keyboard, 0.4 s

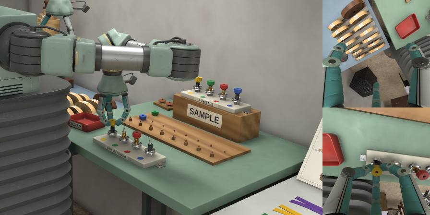R -132 490 1409, 0 100 0, 33 0 -94, 17, tips 0 -16 145, 16 8 145, -14 8 145. L -345 299 1702, 0 100 0, 67 0 -75, 142, tips 0 82 147, 71 -41 147, -71 -41 147. Base. Camera 559, 1 30 95, 100 -4 0

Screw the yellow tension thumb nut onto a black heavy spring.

R> a1 e46 x15
